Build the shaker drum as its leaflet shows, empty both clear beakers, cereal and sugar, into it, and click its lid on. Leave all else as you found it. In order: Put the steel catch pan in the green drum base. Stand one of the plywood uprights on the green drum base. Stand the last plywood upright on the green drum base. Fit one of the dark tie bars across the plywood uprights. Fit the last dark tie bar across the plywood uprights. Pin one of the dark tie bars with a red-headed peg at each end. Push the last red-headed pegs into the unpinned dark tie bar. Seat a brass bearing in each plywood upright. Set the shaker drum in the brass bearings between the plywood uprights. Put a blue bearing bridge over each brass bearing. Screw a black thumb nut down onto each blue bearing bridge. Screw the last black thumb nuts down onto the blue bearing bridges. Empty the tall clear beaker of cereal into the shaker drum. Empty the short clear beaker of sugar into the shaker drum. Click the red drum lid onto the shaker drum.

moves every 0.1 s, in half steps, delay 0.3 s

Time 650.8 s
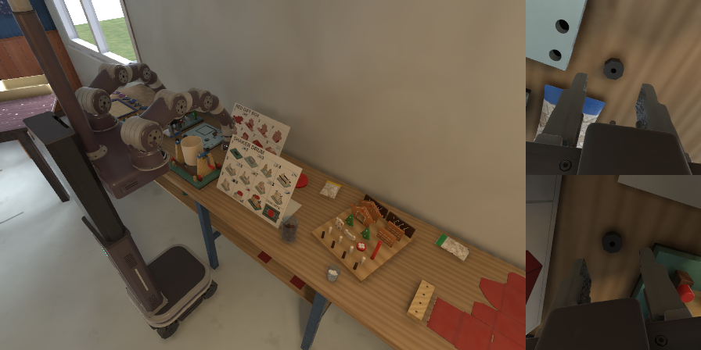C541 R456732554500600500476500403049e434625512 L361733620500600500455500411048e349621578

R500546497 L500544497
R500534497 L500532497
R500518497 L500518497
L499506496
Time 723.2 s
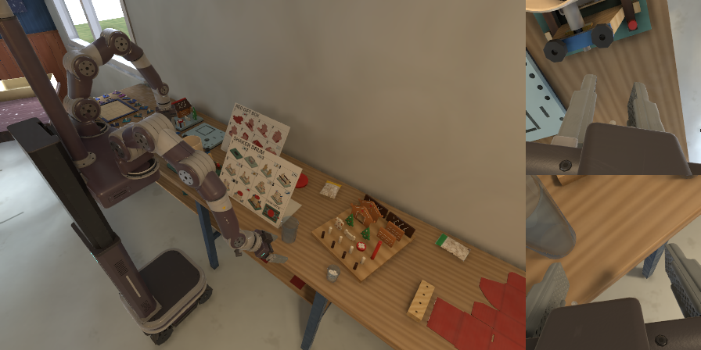C541 R520725400570567525533500406094e455625399 L377693564500600500407500464033e356575536

B517452501
B515458501
B511469500
B506483500
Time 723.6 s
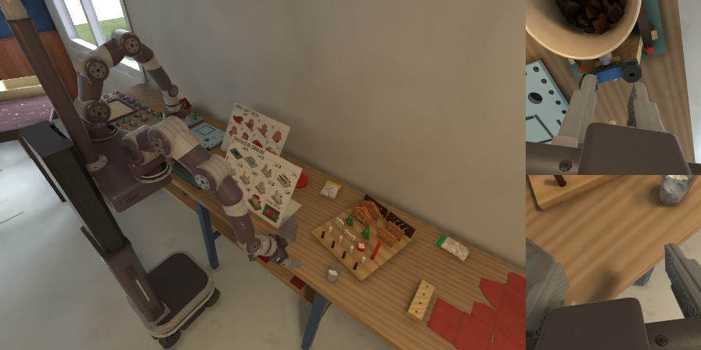C541 R539726393570567525533500406094e474625392 L396692557500600500407500464033e375575529

hold
hold
hold
hold
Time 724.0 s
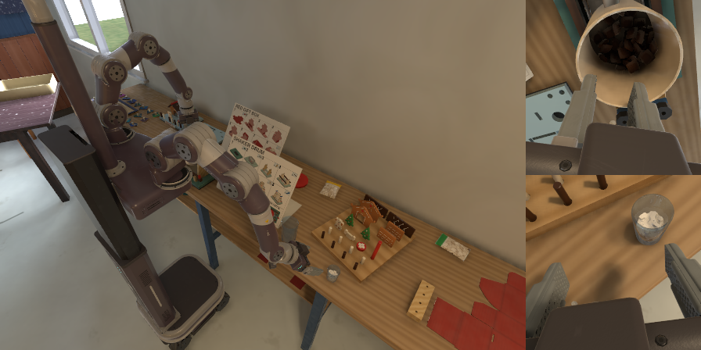C541 R550726389570567525533500406094e483624389 L407692552500600500407500464033e383575526

hold
hold
hold
hold
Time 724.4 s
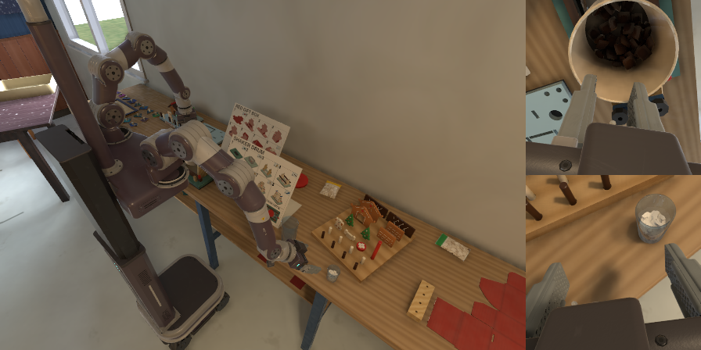C541 R549725389570567525533500406094e483625389 L405693553500600500407500464033e383575526

hold
R499496498500500500495
R509498489
R520500478500500500485
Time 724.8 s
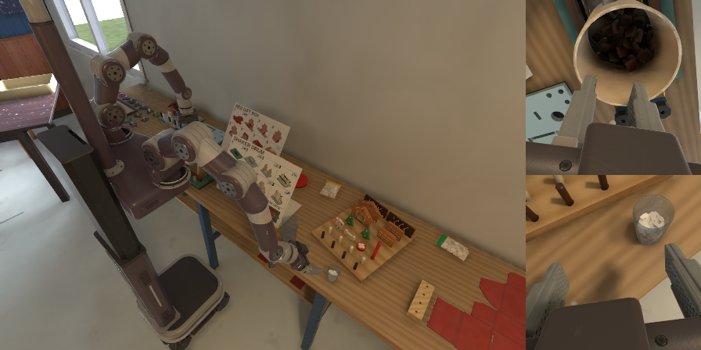C541 R549726389570567525533500406094e483625389 L406693553500600500407500464033e383575526

R535498465
R545500457500502500495
R540514463
R530528477
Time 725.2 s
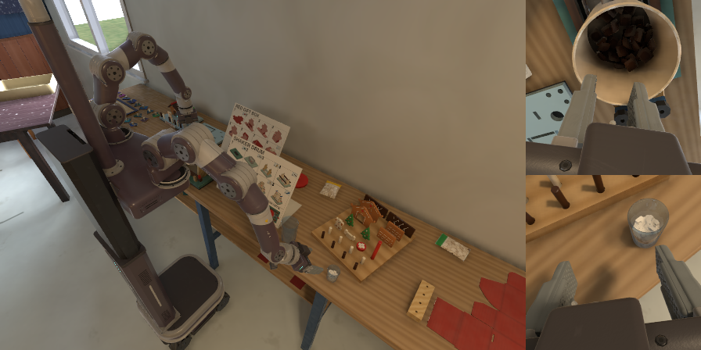C541 R553726386570567525534500406077e484627387 L406693553500600500407500464033e384575526

R519526492
R507520499
R501510502
hold
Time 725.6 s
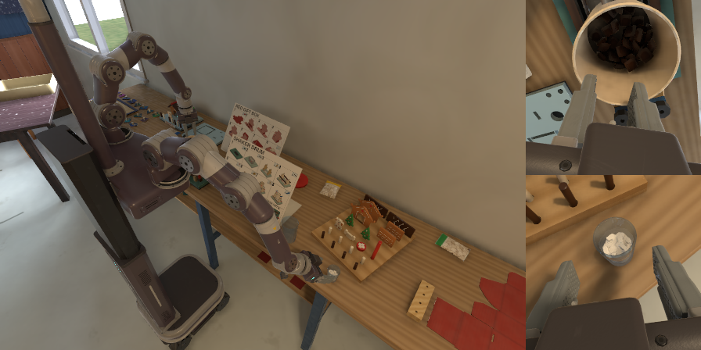C541 R562730379570567525533500406072e486636385 L406692553500600500407500464033e383575526

R497496500
hold
hold
hold
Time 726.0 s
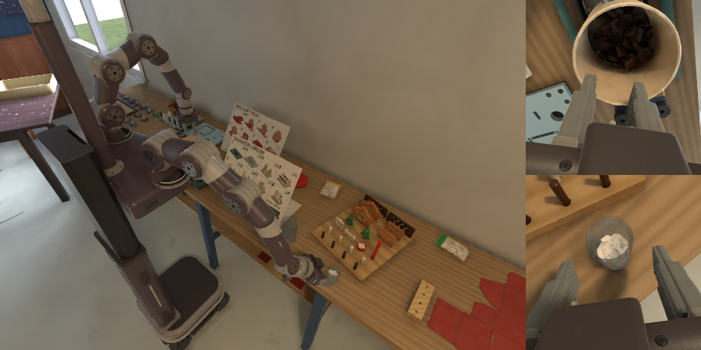C541 R563733379570567524533500406072e486638386 L406693553500600500407500464033e383575526

R511512507
R523526512500498497500
R531534515
R534534516
R527528514
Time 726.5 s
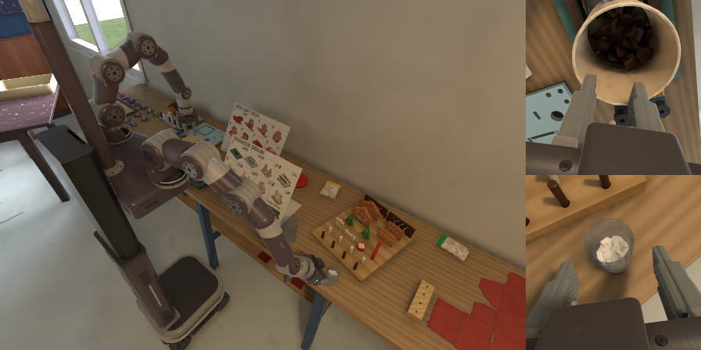C541 R565736381570567525533500406072e487643387 L406693553500600500407500464033e383575526

R518518509
R507506502
hold
hold
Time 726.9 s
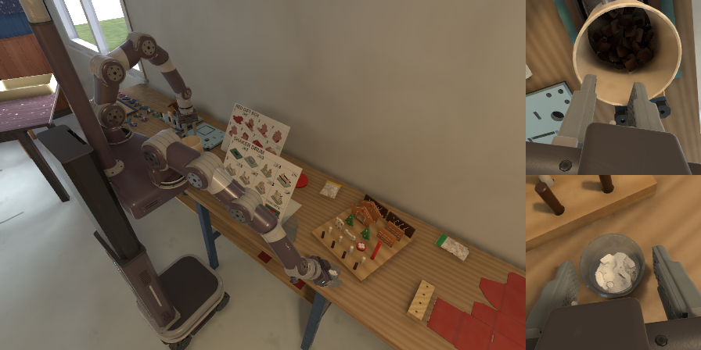C541 R572742383570567525534500406072e487655390 L406693553500600500407500464033e383575526

R497496500500502500474
hold
R498498501
hold
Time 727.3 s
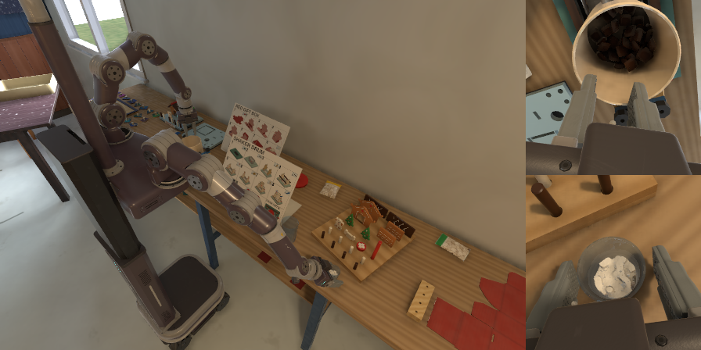C541 R572742383570567525533500406072e487656391 L406693553500600500407500464033e383575526

hold
R496498501500498500496
hold
R497498500
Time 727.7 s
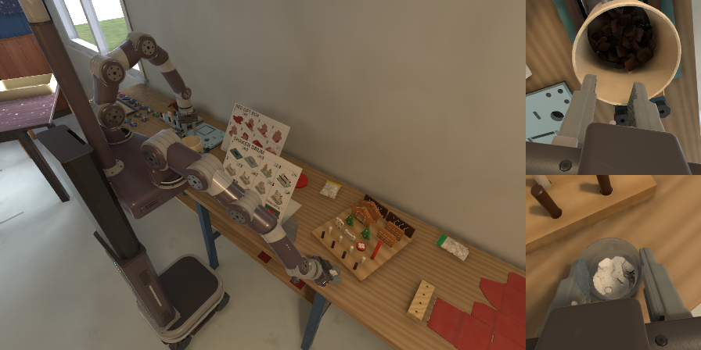C541 R572742383570567524533500406049e487655391 L406693553500600500407500464033e383575526

hold
hold
hold
R497478500
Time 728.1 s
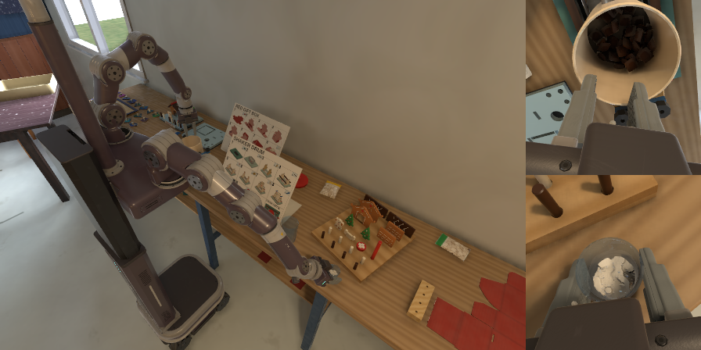C541 R572742383570567525534500406049e487656391 L406693553500600500407500464033e383575526

R497458500
R497438500
R497430500500500500500
R497440500
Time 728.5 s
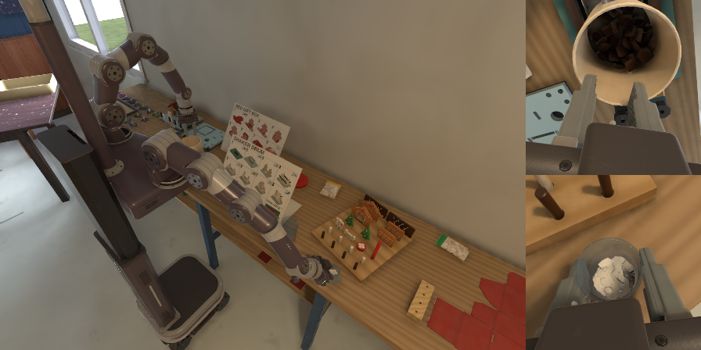C541 R572738383570567525533500406049e488650390 L406693553500600500407500464033e383575526

R498458501
R498478501
hold
hold
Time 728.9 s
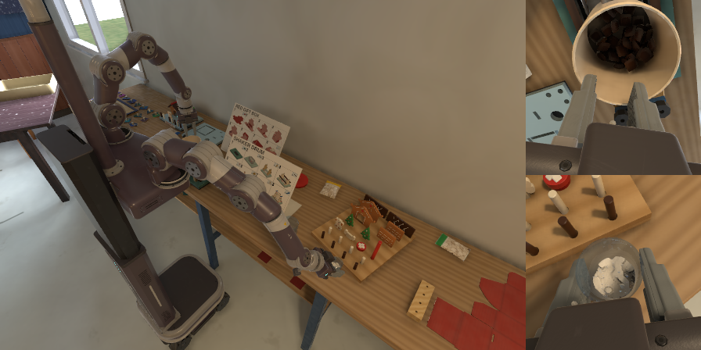C541 R572727383570567525533500406049e490637389 L406693553500600500407500464033e383575526

R497496500
hold
hold
B498504500
B493514500
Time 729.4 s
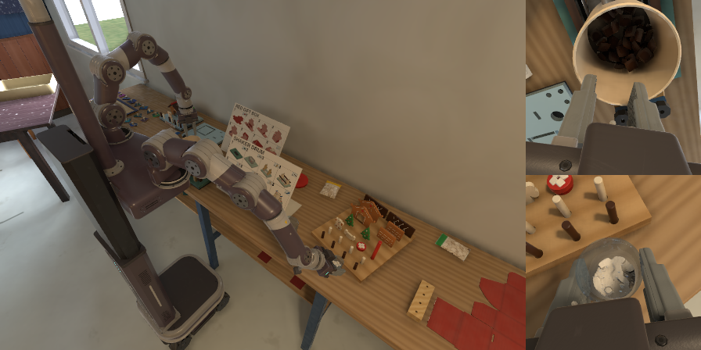C541 R572726383570567525533500406049e490636389 L406693553500600500407500464033e383575526

B487528499
B482539498
B479546498
B479547499
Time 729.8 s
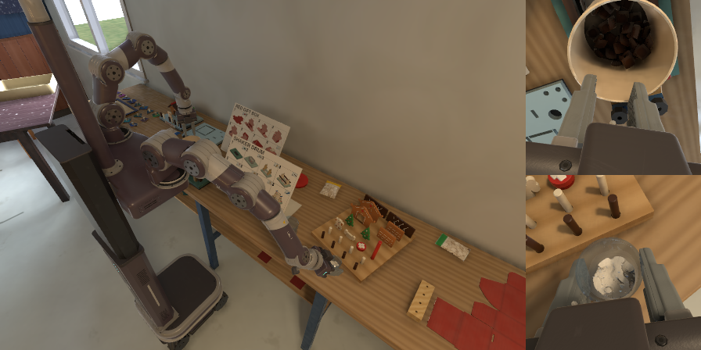C541 R569727384570567525533500406049e487636390 L403693554499600500407499464033e381575527

B482540499
B487528499
B494513500
hold
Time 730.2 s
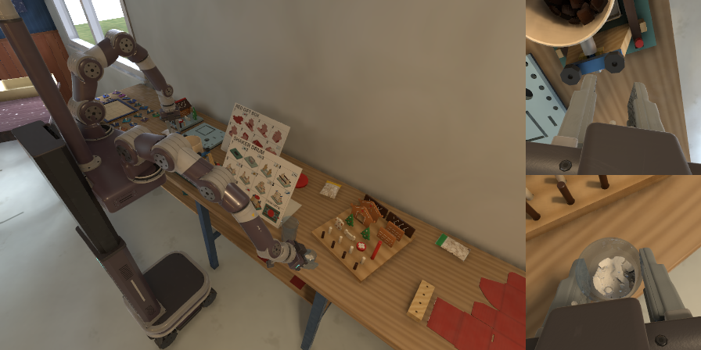C541 R546725390571566524533500406049e467635395 L380693560501600500407500464033e361575532

hold
hold
hold
hold
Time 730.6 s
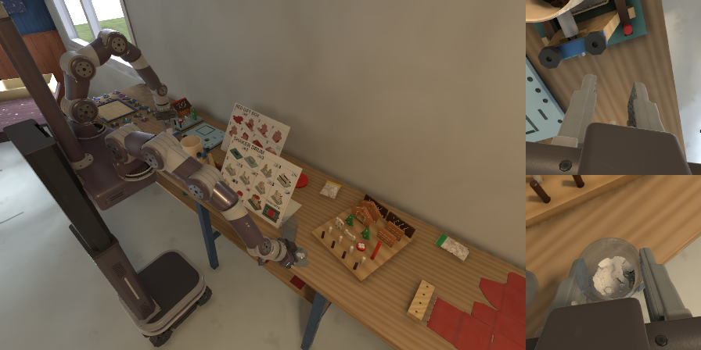C541 R541726391570567524533500406049e459636397 L376692561500600500406500465033e354575534

hold
hold
hold
hold
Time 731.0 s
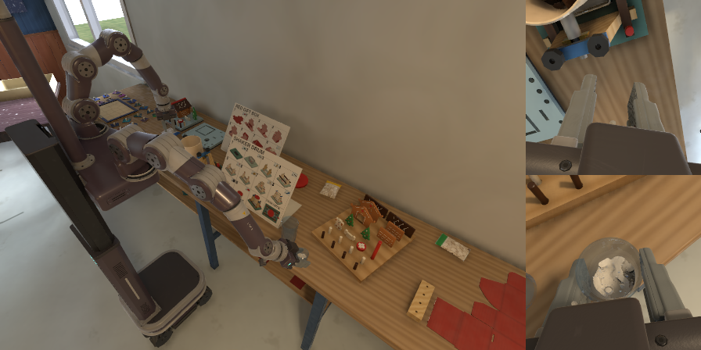C541 R541726391571567524533500406049e460636397 L376693561500600500407500464033e354575535

R497474500 L488498508
R496448501 L476500518
R496420501 L466500524
R496400501 L465498527
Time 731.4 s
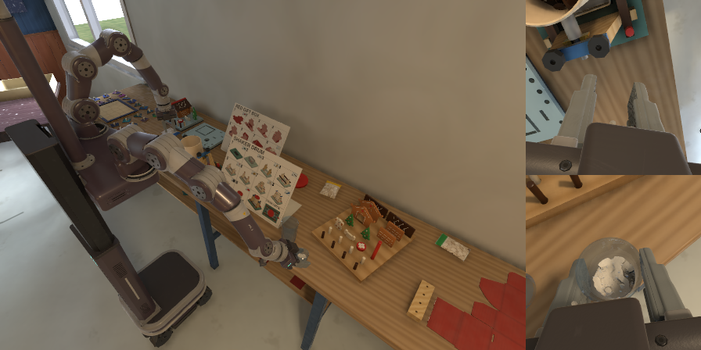C541 R542726391570567524533500406049e460636397 L377693561500600500406500465033e354575534

R496392501 L473498521
R495392504 L482498513
R482396518501494502500 L490498506
R463408537503492503500
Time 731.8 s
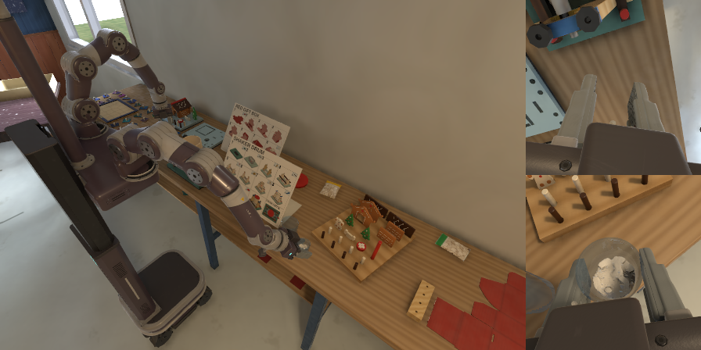C541 R541705391571567524532500405049e459616397 L370693567500600499406500465033e350576538

R443436557503488503500
R428462573501484504500
R420482579502484506500
R419494580504484507500
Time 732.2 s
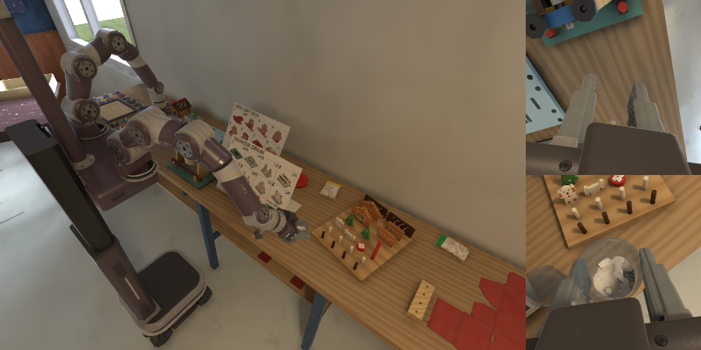C541 R536688396569567527535500407049e456600400 L369692568500600500406500465033e349576538

R419498580502484506500
R419500580502484506500
R416498583504482505500
R417498582504482505500
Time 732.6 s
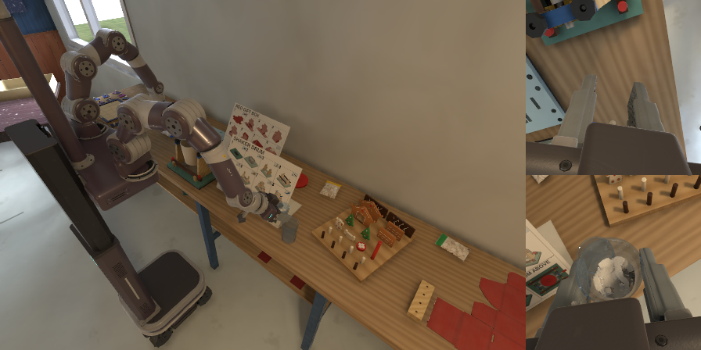C541 R517685415562570535546503412049e448586408 L369693568500600500406500465033e349576538

R417498582504484507500
R416498580504484507500
R416498580502482506500
R418500579502482506500
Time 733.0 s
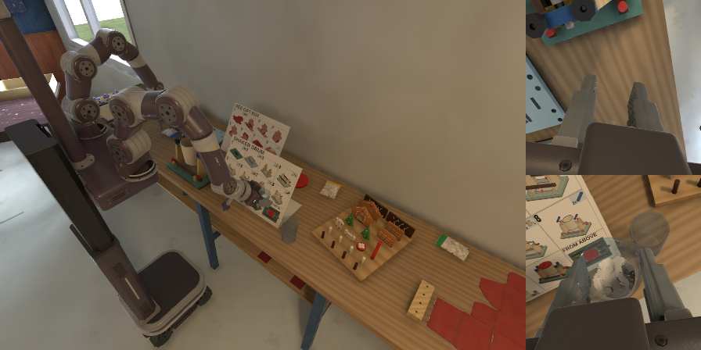C541 R502685431556571542555506417049e445581413 L369692568500600500406500465033e349576538

R418498579504484505500e474490541 Le501500502
R418498579504484505500e476492542
R416498580502484506500e480492544
R418498579502484506500e480492547
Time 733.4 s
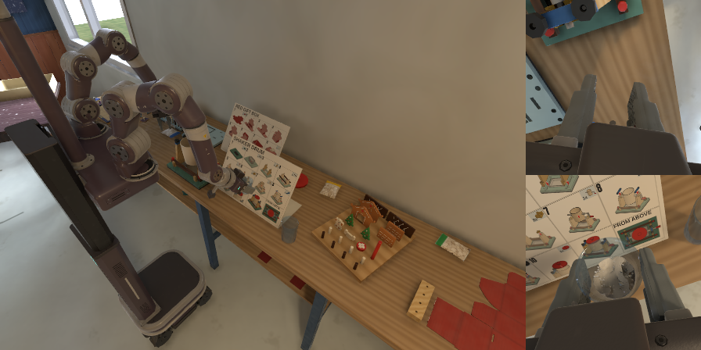C541 R483685450547573550565510425049e438577423 L369692568500600500406500465033e349575538

R418498579504482505500e478496548
R416498580504482505500e472496550 Le500500500
R418498579502484506500
R418498579504484507500
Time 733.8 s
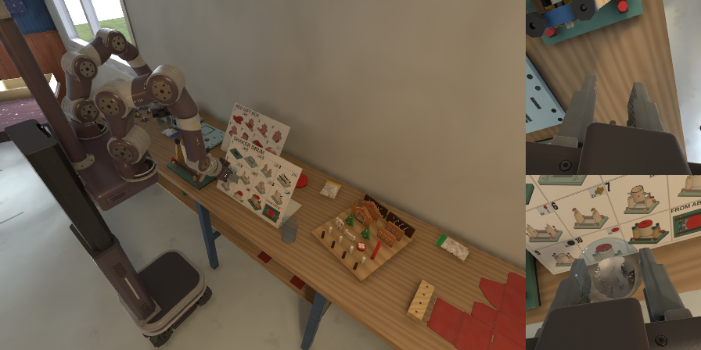C541 R465685467538574556573513433049e433575434 L369693568500600500407500465033e349576538

R416498577505484506500
R416498577504484505500
R416496577504484505500
R416498577502482506500e464500565
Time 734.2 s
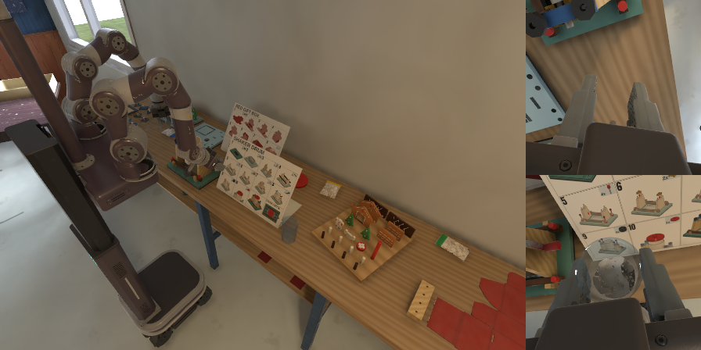C541 R450685482530574560578517440049e427574443 L369693568500600500407500465033e349575538

R415498579502482506500e461500565
R416498577505484506500
R416498577505484506500
R416498577502484506500
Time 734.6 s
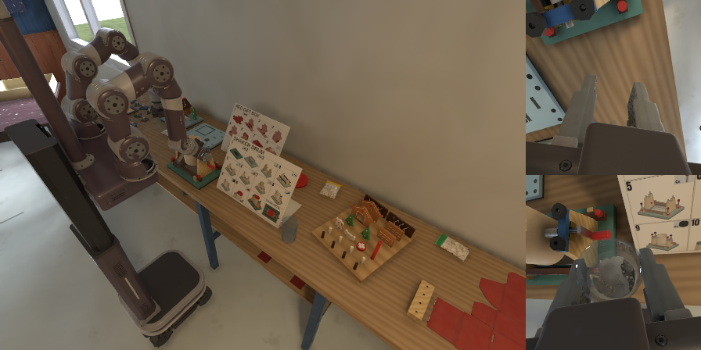C541 R430685501519574564585521451049e416574460 L369692568500600500406500465033e349575539

R413498577502482506500
R415498576504482507500
R415498576504484507500
R418496576502484506500
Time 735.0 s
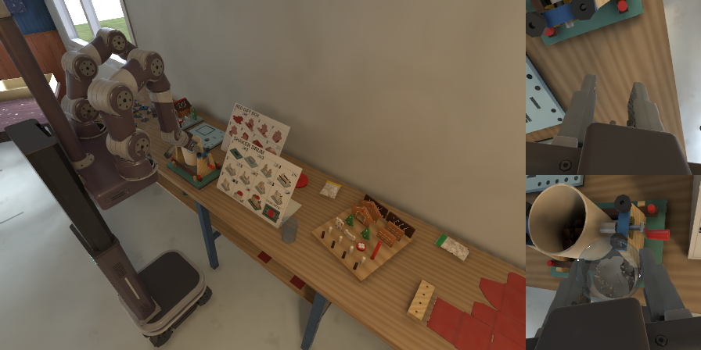C541 R413685518509574567589525461049e405575470 L368693568500600500406500465033e349575539

R416496577502484506500
R418500576502484506500
R429512564502486506500
R442524550502488506500
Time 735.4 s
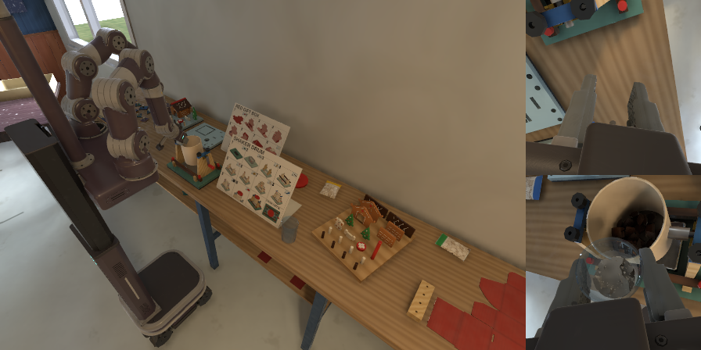C541 R397685533499573568591528471049e397576475 L368693568500600500406500465033e349575539

R465530527503492503500
R487530509
R497518500
hold
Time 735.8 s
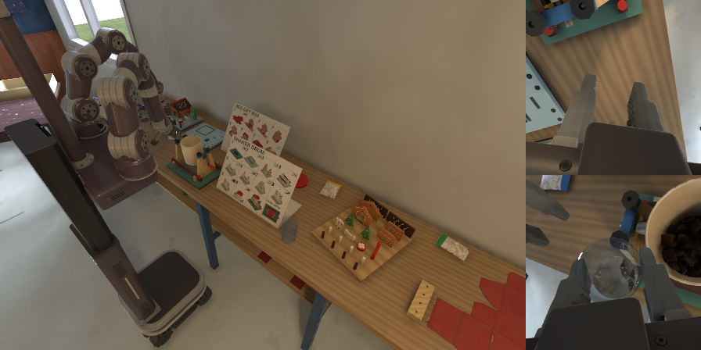C541 R383690547490572569593532480049e390583484 L368693568500600500406500465033e349575539

L500498497
hold
hold
R500498497
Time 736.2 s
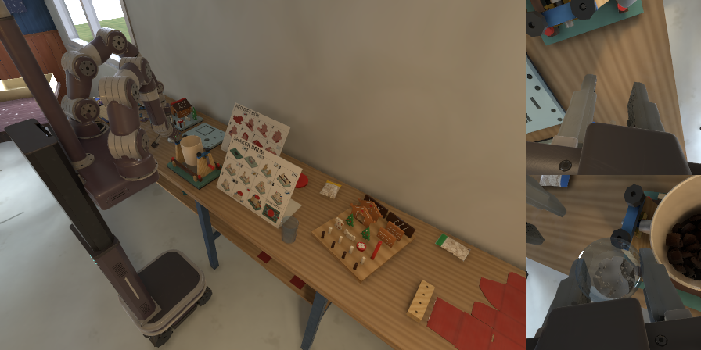C541 R383692547490572569593532480049e389586486 L368693568500600500406500465033e349575539

R500498494 L502498496
R502498493 L502496493
hold
L500498497
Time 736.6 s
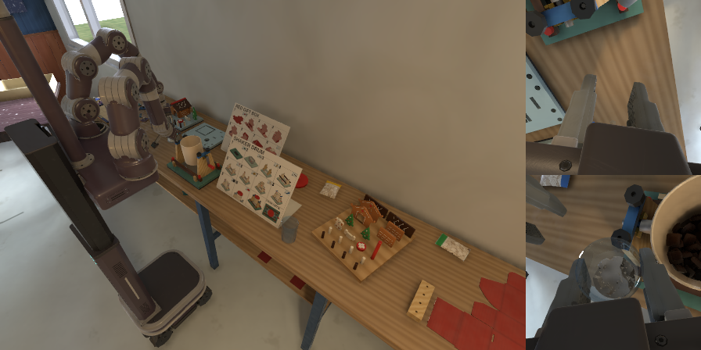C541 R383692547490572569593532480049e389586486 L368693568500600500407500465033e349575539

hold
hold
R503496497499500508500
R507494499499500517500
R513490500497500527500
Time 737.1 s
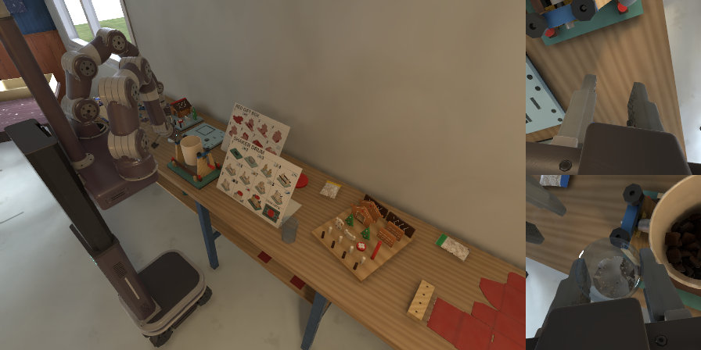C541 R383692546490572569593532480049e389585486 L369693568500600500406500465033e350575539

R516488500495500534500
R517488498494500536500
R516488500494500539500
R511490498494500539500
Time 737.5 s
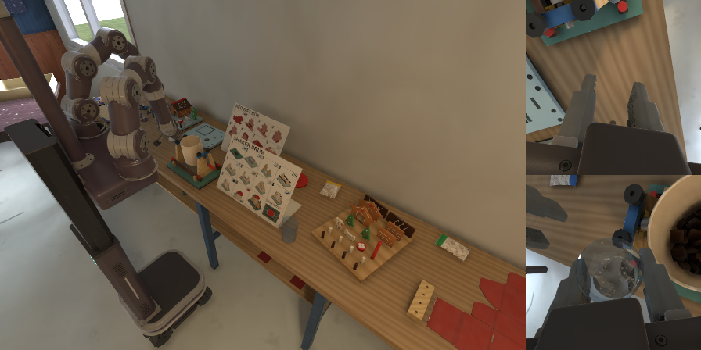C541 R385691547477571567585548479049e397585487 L369692568500600500407500465033e350575539

R507494496494500536500
R503496497496500538500
R502496499494500539500
R500494497494500539500
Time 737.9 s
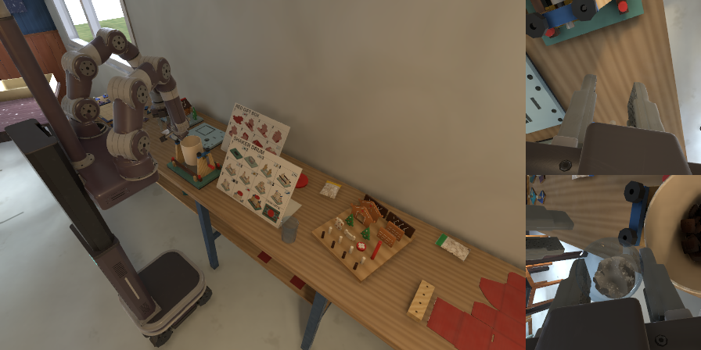C541 R388689547460565564571567476049e405586489 L369693568500600500407500465033e350575539

R500494497494500536500
R500494497496500535500
R500496497495500534500
R502494499496500532500
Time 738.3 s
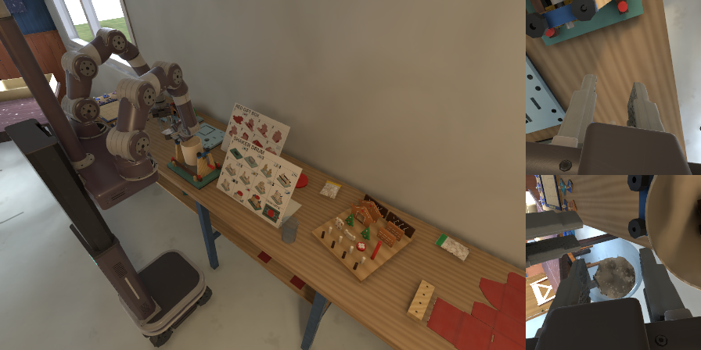C541 R388688547441552561546584472049e416593493 L369693568500600500406500465033e349575539

R503494497496500530500
R503492497498500528500
R504492499498500528500
R504490499495500528500
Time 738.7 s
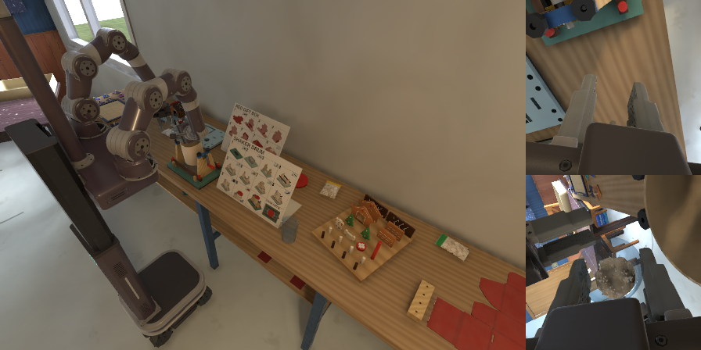C541 R389687547429539559524592469049e421600494 L369692568500600500406500465033e349575539

R504488499495500528500
R504488499498500528500
R503486497498500528500
R506484498495502528500
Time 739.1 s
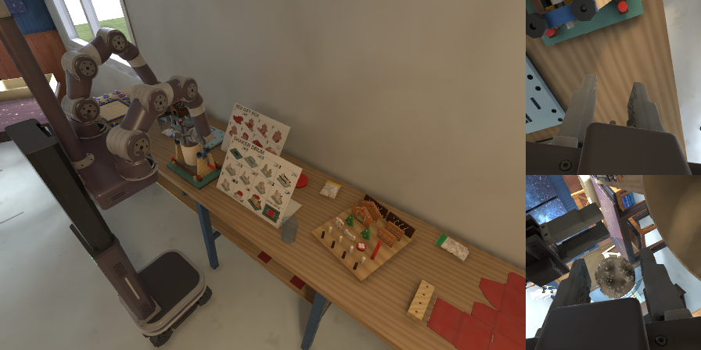C541 R390685548422525558504594465049e425606495 L369692568500600500406500465033e349575539

R507484499495502528500
R507484499496500530500
R510482499496500530500
R510482499498500528500
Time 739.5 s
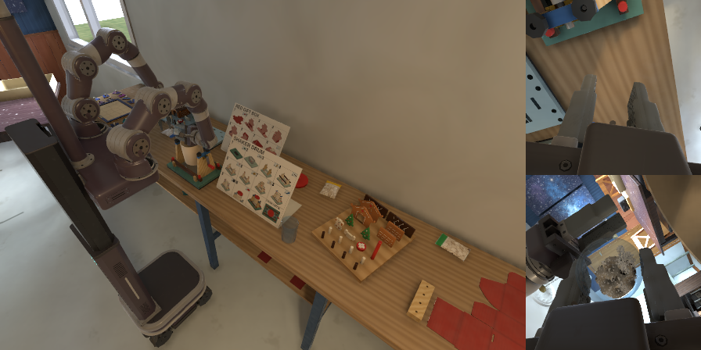C541 R391683548419510558484591462049e428612496 L369692568500600500407500465033e349575539

R510482499498500528500
R510484499495500528500
R510484499495500528500
R510488499496502530500
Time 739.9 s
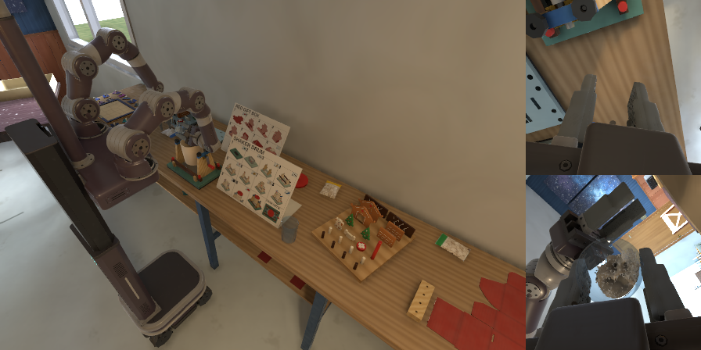C541 R393679548418493557465584460049e430619496 L369693568500600500407500465033e349575539

R510490499497502527500
R507492499499500520500
R506494498499500514500
hold
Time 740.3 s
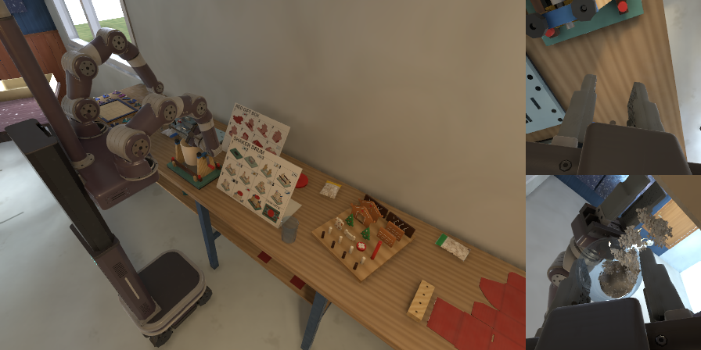C541 R396677548421479558448574457049e431625497 L369692568500600500407500465033e349575539

hold
hold
hold
R499498498
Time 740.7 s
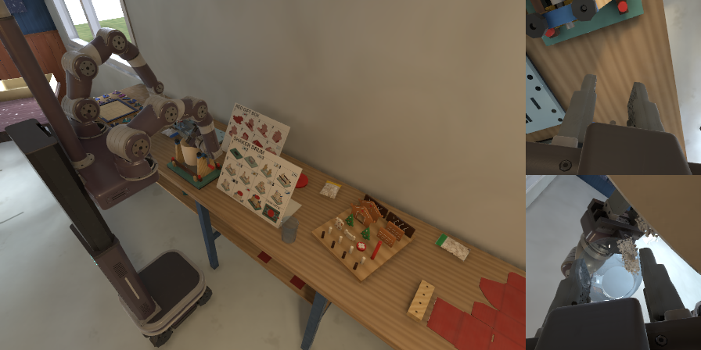C541 R397676549423474558444570456049e431627497 L369692568500600500407500465033e349575539

hold
hold
R497498497
hold
